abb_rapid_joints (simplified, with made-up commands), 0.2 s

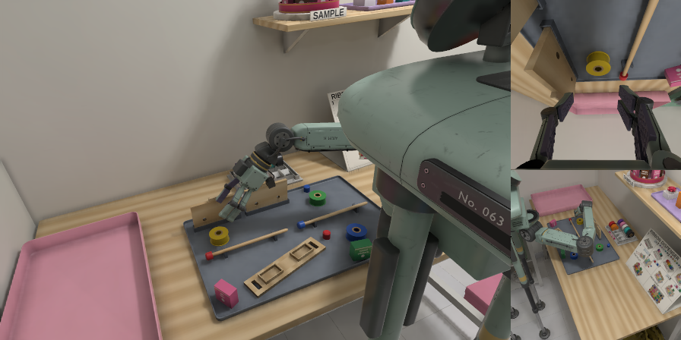R joints 46 89 -84 124 -77 52 165, 605 283 115, -1 70 -71, -100 -1 1, 74. Torso joints 621. Base. Camera -148 392 668, 83 -23 -51, -30 -95 -7
MoveAbsJ [45.9,88.7,-84.4,124.3,-76.7,51.8,164.5], v10, fine, tool0;
g_MoveTo 73.6;
Set_torso [620.7];
Set_base [0.0,0.0,0.0];

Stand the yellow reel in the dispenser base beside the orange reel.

MoveAbsJ [45.4,87.0,-88.9,125.2,-81.0,48.8,165.2], v200, fine, tool0;
Set_base [-0.1,-0.2,0.0];
